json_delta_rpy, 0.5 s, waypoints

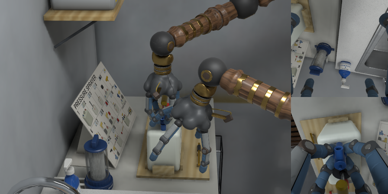R 557 359 230, 0 -1 -100, 89 -45 1, 21, tips 0 -20 177, 21 0 179, 0 21 178, -19 0 179. L 402 543 268, 36 5 -93, -91 23 -34, 195, tips 0 110 179, 110 0 179, 0 -110 179, -110 0 179. Base. Camera -191 1672 1084, 47 -76 -45, -86 -52 -3

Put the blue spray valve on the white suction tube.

{"right": {"position": {"x": -0.3, "y": -0.9, "z": -13.7}, "rotation": {"roll": -0.3, "pitch": -1.3, "yaw": 1.5}, "grip": 0.03, "thumb": {"thumb_x": 0.0, "thumb_y": 26.2, "thumb_z": -17.5}, "index": {"index_x": -41.6, "index_y": 0.1, "index_z": -30.4}, "middle": {"middle_x": 1.2, "middle_y": -39.0, "middle_z": -29.0}, "ring": {"ring_x": 42.6, "ring_y": -0.4, "ring_z": -32.2}}, "left": {"position": {"x": -0.2, "y": 0.1, "z": -0.1}, "index": {"index_x": 0.1, "index_y": 0.0, "index_z": 0.0}, "ring": {"ring_x": -0.1, "ring_y": 0.0, "ring_z": 0.0}}, "base": {"forward": -0.2, "left": 0.2, "turn_left": 0.0}}
